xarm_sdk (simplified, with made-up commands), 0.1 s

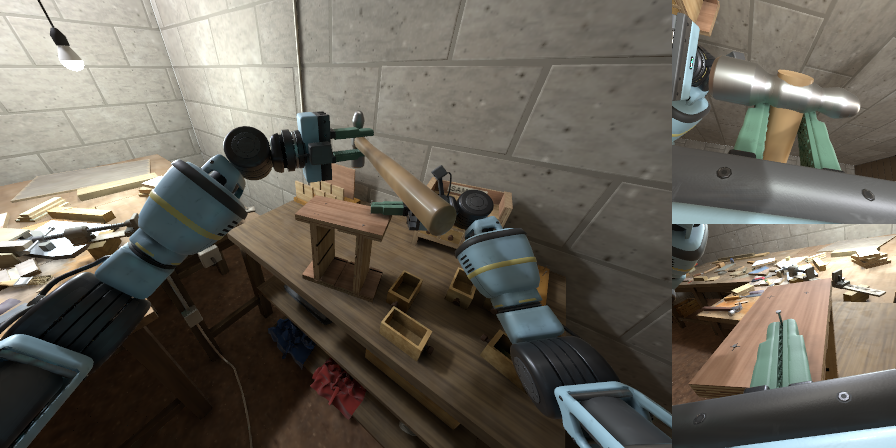R 654 -135 1063, 22 97 -6, 98 -22 0, 1. L 630 -94 1222, 21 -98 3, 0 3 100, 25. Base. Head -4 35. Camera 200 -7 1334, 82 -6 -57, -7 -100 0
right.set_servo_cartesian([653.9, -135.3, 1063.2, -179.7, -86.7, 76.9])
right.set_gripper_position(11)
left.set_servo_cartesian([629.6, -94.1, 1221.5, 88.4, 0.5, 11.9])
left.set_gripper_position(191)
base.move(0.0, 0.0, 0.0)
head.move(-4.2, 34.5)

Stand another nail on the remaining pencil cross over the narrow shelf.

right.set_servo_cartesian([653.4, -135.3, 1061.8, -179.8, -86.7, 77.1])
right.set_gripper_position(0)
left.set_servo_cartesian([629.2, -94.1, 1222.5, 88.3, 0.6, 11.9])
left.set_gripper_position(0)
base.move(0.0, 0.2, 0.0)
head.move(-4.1, 34.5)
